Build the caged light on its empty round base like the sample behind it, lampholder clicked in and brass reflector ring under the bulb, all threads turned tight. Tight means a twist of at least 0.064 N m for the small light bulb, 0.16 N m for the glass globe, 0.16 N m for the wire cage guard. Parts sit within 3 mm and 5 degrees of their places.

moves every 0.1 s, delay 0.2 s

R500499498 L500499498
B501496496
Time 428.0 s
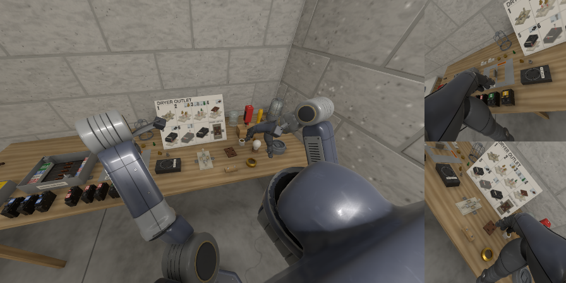C541 R544600354500600500441500580096t515488623i521606624m504606625r487607622l472604602e587609295 L435593327500600500559500420096t515512623i521394624m504394625r487393622l472396602e487594265

B503485485
L501500500 B505472471
B506461461
B506455456
B506455455
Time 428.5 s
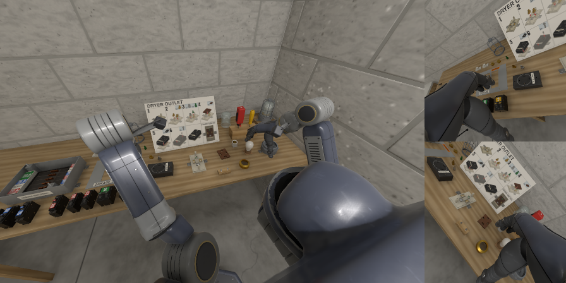C541 R544599354501600500441500580096t515488623i521606624m504606625r487607622l472604602e589609296 L436593328501600500559500420096t515512623i521394624m504394625r487393622l472396602e488594266

B506461460
B505472470
B502485484
hold
hold
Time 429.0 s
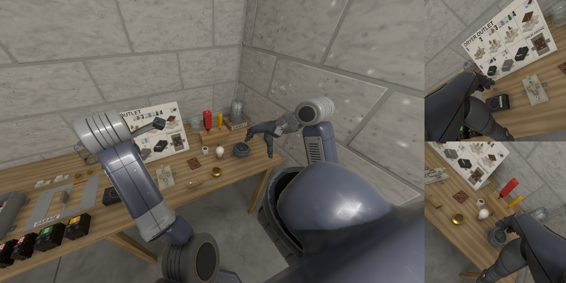C542 R543600352499600499441500580096t515488623i521606624m504606625r487607622l472604602e585609294 L434593326499600499559500420096t515512623i521394624m504394625r487393622l472396602e485594263

hold
hold
hold
hold
hold
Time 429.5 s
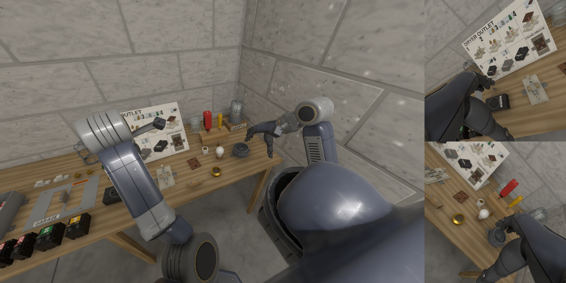C541 R544600354500600500441500580096t515488623i521606624m504606625r487607622l472604602e587609295 L436593328500600500559500420096t515512623i521394624m504394625r487393622l472396602e486594264

hold
hold
hold
hold
Ri501500500r500492501l500499501
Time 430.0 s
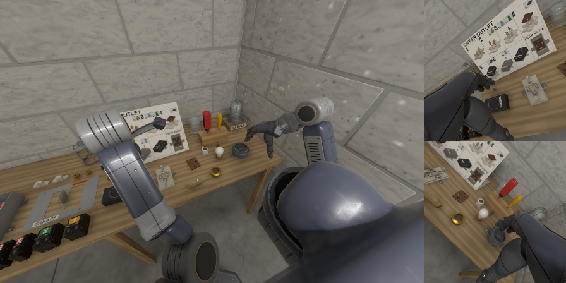C541 R544600354500600500441500580096t515488623i521606624m504606625r487607622l472604602e587609295 L435593327500600500559500420096t515512623i521394624m504394625r487393622l472396602e487594265

Ri502500500m501500500r500462496l502480507
Rm502500500r502437471l505448498
Ri502500500m502500500r502446450l507437471
Rr502473451l505458452
Rr501495472
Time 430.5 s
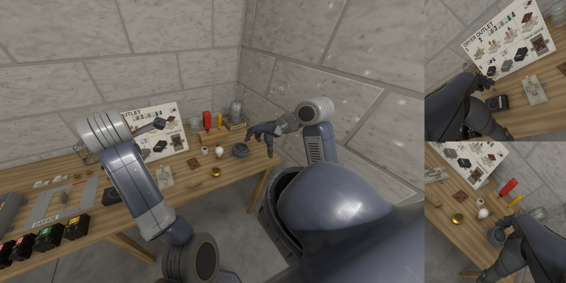C541 R544600353500600500441500580096t515488623i523605624m506606625r489545595l477553600e587609295 L435593327500600500559500420096t515512623i521394624m504394625r487393622l472396602e487594265

Rl500500482
hold
R496496501500502500500t500503501i500497501m500499500r500500498l501500498
R490491507500506500500t500507502i500495502m500496501r500500498l501501498
R480492517500512500500t500501500i500497501m500499500r500500499l500501499
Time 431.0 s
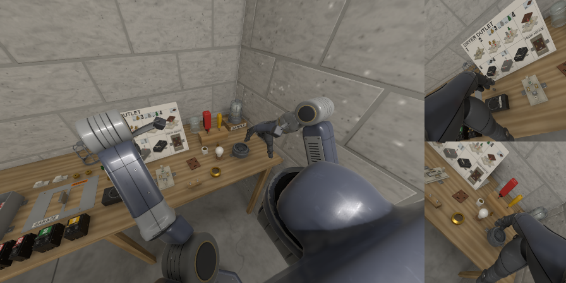C541 R543599354500600500442500581096t515488623i524605625m506606625r490540567l479538561e587608296 L435593327500600500559500420096t515512623i521394624m504394625r487393622l472396602e486594265

R467499528500517500500t500511503i499492502m500494501r500501499l500501498
R458506535500520500500t500503500i500499500m500498500r500500501l500500501
R455511538501522500500i500501499m500496500r500500501l500500501e478489538
R455514538501523500500t500500499m500497499l500500501e474489537
R456515537501523500500m500497499e467490537
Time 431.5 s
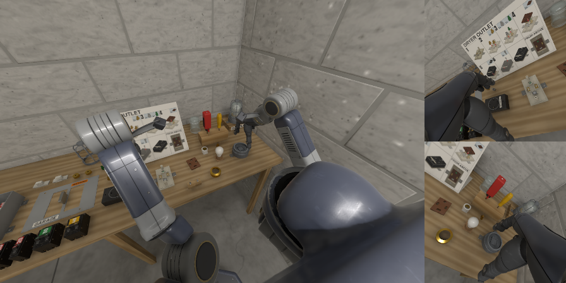C541 R525600370500600499471501596087t515495625i523595627m506601626r490540566l479539560e580602314 L435593327500600500559500420096t515512623i521394624m504394625r487393622l472396602e487594264

R456516537501522500500t500506499i500497498m500496499e461491536
R456517538501522500500t500501499m500495500e457490534
R457521537501523499500t500503499i500508497m500494500e454492529
R460528534501523499500t500505500m500494501e452495522
R465537529501523500500m500495500e454500514
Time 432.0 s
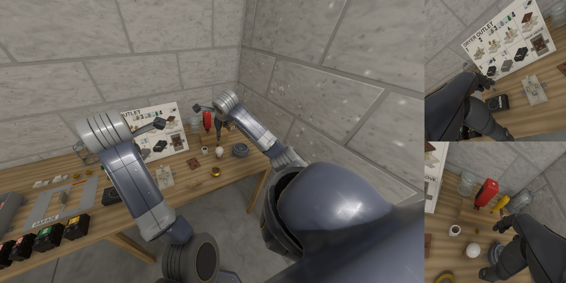C541 R501610392500600499514501599079t515500624i523594626m506594625r490540566l478539560e558596333 L436593327500600500559500420096t515512623i521394624m504394625r487393622l472396602e487594264

R471545524501523500500t500506500i500503500m500495500e457505507
R479552518501522500500t500505500m500495500e461508502
R486555511501521500500t500505500m500495500e466510498
R493550505501519500500t500505500m500495500
R498538501501515500500m500495500
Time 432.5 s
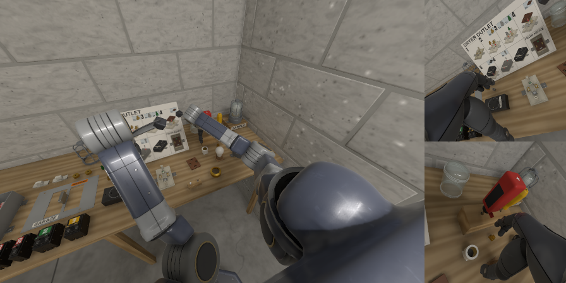C541 R486636405500600500553500585072t516508624i523604625m506586625r490540566l478539560e536598337 L436593327500600500559500420096t515512623i521394624m504394625r487393622l472396602e487594264

R500523499500509500500t500508500i500494502r500500499l501500499
Rt501520498i500486503m500491498r500500497l501500497
Rt499500500i500492500m501500500r500501500l501500500
R500499499t499495500i500493499r500500501l500500501
Ri500496498m500504501
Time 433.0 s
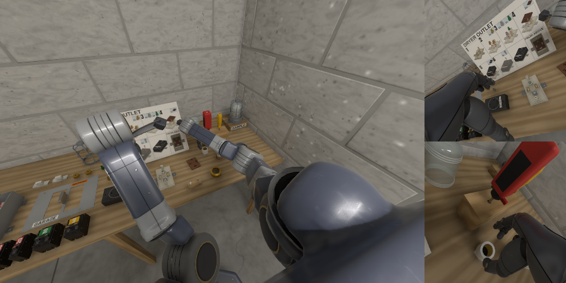C541 R486647405500600500565500576047t516523624i523593627m506577624r490540564l479539558e530601335 L436593327500600500559500420096t515512623i521394624m504394625r487393622l472396602e487594264

Ri500491499
Rt500502500i500501500m500499500
Rt501516498i500495500m500492498r500501498l500500498
R500497497t500499500m500501500r500501500l501500500
Ri500496499m500502500
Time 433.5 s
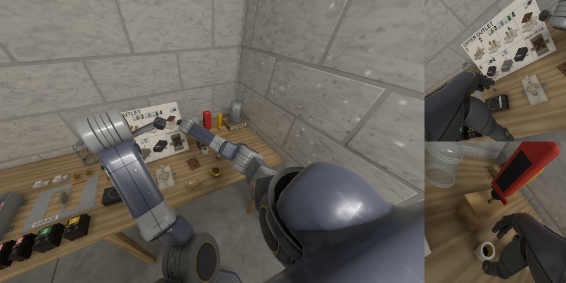C541 R485647405500600500565500576045t515521624i523586626m506577624r490540565l479539559e529601335 L436593327500600500559500420096t515512623i521394624m504394625r487393622l472396602e487594264

Rt500492501r500500501l500500501
Rt500496500i501498500
hold
R500500499
R500507498i500499500
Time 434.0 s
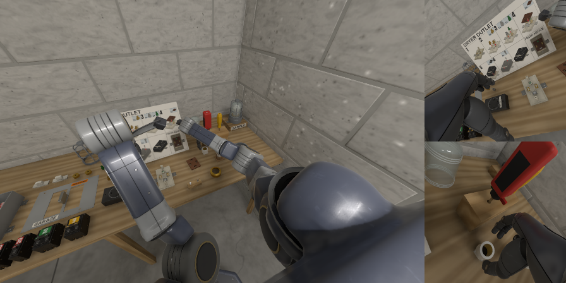C541 R486647405500600500565500576054t515513624i524582625m506581625r490541566l479539560e530601335 L436593327500600500559500420096t515512623i521394624m504394625r487393622l472396602e487594264

R500515498t500501500
R501517498t500506500i499498500m500498500r500500499l500500499
R500515498t500504500i500497500m500497500r500499500l501500500
R500509498t500505500i500495500m500495500
Rt500504500i500495500m500495500
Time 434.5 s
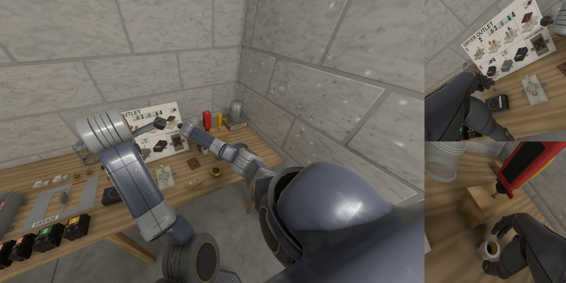C541 R486654405500600500565500576048t515516624i524580625m506579625r490540566l479539559e529603334 L436593327500600500559500420096t515512623i521394624m504394625r487393622l472396602e487594264

R500499499i500495500m500495500
R500499499t500503500i500495500m500496500
Rt500503500i500495500m500496500
Rt500503500i500495500m500496500
Rt500504500i500496500m500496500
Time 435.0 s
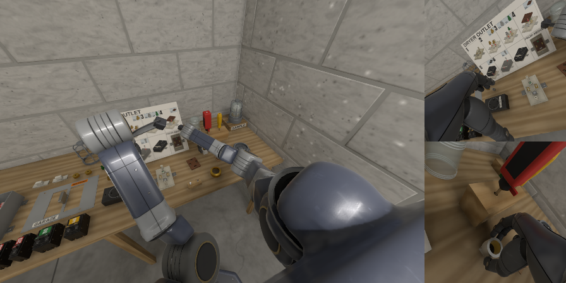C541 R486655405500600500565500576036t515521624i524572625m506572625r490540566l479539560e529604334 L436593327500600500559500420096t515512623i521394624m504394625r487393622l472396602e487594264

Rt500504500i500496500m500499500
Rt500499500i500495500m500501500
Rt500506499i500497499m500497499
R500497498t502522494i499491497m500489496r500501498l500500498
R500488498t503531490i498488496m499486495r500500497
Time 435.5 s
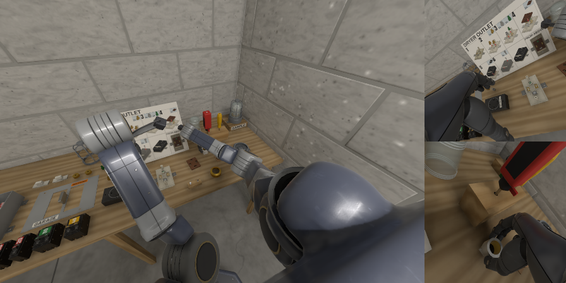C541 R486655405500600500565500576033t515521624i524568625m506571625r490540566l479539560e529604334 L436593327500600500559500420096t515512623i521394624m504394625r487393622l472396602e487594264

R501475499r500500497l500500497
R506460499i498486496m499486495r500500497e508486509 L500499498
R515449499500501500500t503530490i498485496m500484495r500500497l501500497e515482510
R530453498500501500500t503534488i498483495m500483494r500500497
R544464498500501500500t504537485i497481494m500481493r500500497l501501498
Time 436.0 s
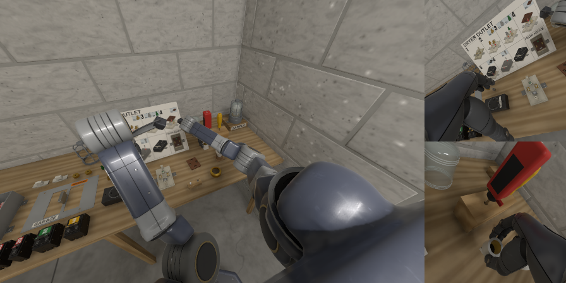C541 R489639405500600500566500575029t515525624i524567625m506569625r490540562l479539556e533599336 L436593327500600500559500420096t515512623i521394624m504394625r487393622l472396602e487594264

R555480498t504539484m500481492r500500497l500500498
R560495499l500500498
R560505499500501500500r500501498l500500498e540509483
R559511498e537509481
R556515498e532512478
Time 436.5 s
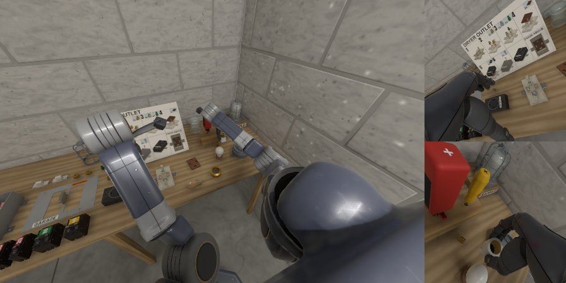C541 R522631405500600500567500574028t515525624i523567625m507569625r491540558l479540552e554601331 L436593327500600500559500420096t515512623i521394624m504394625r487393622l472396602e487594264

R549518498r499501499l500501499e525512478
R532520498500501499500e514510484
R516518498e505508490
R505510499r500502499l500501499e501504496
R501502499
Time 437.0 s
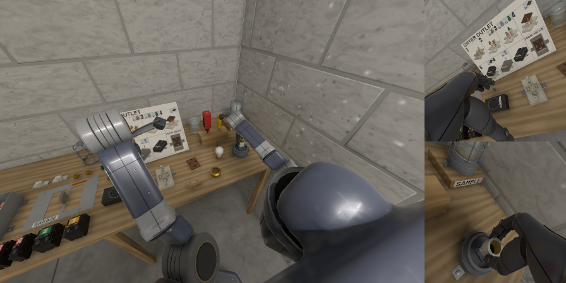C541 R540641405500600500567500574028t515525624i523567625m507569625r490541557l479541551e566607321 L436593327500600500559500420096t515512623i521394624m504394625r487393622l472396602e486594264

hold
hold
R500503499
R499507499
R499508498
R500507498
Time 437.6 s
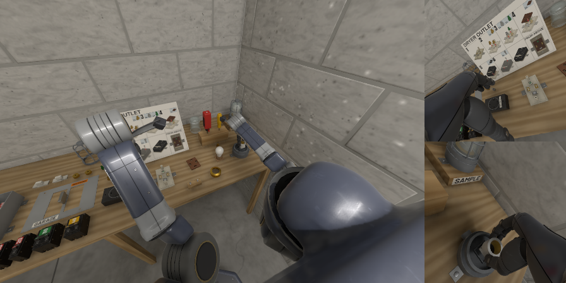C541 R541643405500600500568500574028t515525624i523567625m507569625r490543556l478542551e566608321 L436593327500600500559500420096t515512623i521394624m504394625r487393622l472396602e487594264

R500506499
R500507498
R501509498
R501512498
R500513498
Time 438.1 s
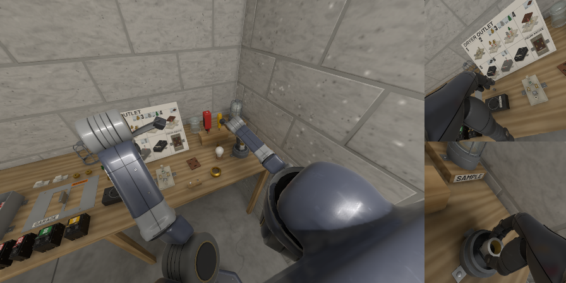C541 R541646406501600501567499574028t515525624i523567625m507569625r490543556l478542551e565609321 L436593328500600500559500420096t515512623i521394624m504394625r487393622l472396602e487594265

R501515498
R501515498
R501517498
hold
R500517498
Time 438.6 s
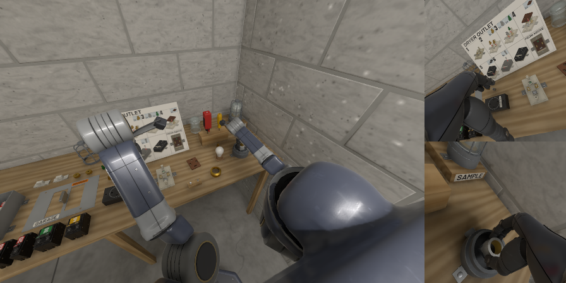C541 R541647407501600502567498574028t515524624i523567625m507569624r490543556l478542551e565610321 L436593328500600500559500420096t515512623i521394624m504394625r487393622l472396602e487594266

hold
hold
R501510498
R501504497
R500500498
R500496497e503496501
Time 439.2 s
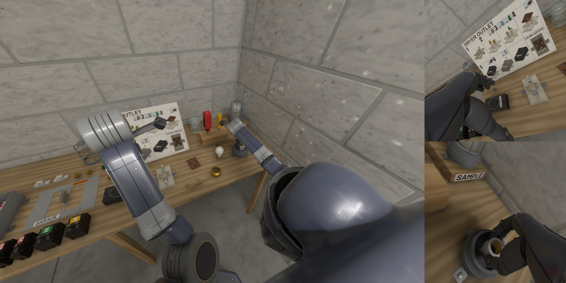C541 R541647407501600501567499574028t515524624i523566625m507568624r490543556l478542551e565610321 L436593328500600500559500420096t515512623i521394624m504394625r487393622l472396602e487594266

R500496497
hold
hold
hold
R500496498t503530489i499486496m499486495
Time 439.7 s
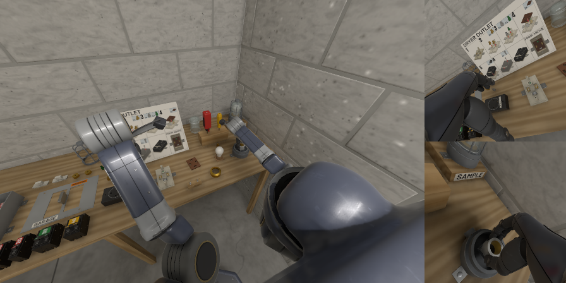C541 R541647405501600500568500574028t516524624i523567625m507569624r490543556l478542551e565609319 L436593327500600500559500420096t515512623i521394624m504394625r487393622l472396602e487594264

Rt501511498i500495499m500495499
R500495498t500499500i500501500m500501500
R500493498t500498500i499502500m500502500
R500485498t500497500i499503500m500503500
R498478496500499501500t500500499i499501500m500500499
R487474487500491501500t500494500i500505500m500505500r500499501l500499501
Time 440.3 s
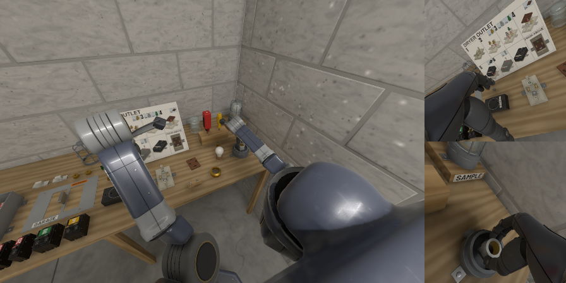C541 R541644405501600500568500574034t516521625i523570625m507571625r490543556l478542551e566608320 L436593327500600500559500420096t515512623i521394624m504394625r487393622l472396602e487594264

R476474476500482500500t499495500i500506500m500506500r500499502e510500493
R467481465500476500500t499488500i500514500m500514501r500498506l500499504e510504488
R461488459500474500500t499497500i500505500m500505501r500499504l500499504e507509486
R458494457499474500500t500492500i500509500m500510500r500497504l501499506e504510487
R457499458499474500500t500498500i500503500m499502500r500498503e502510488
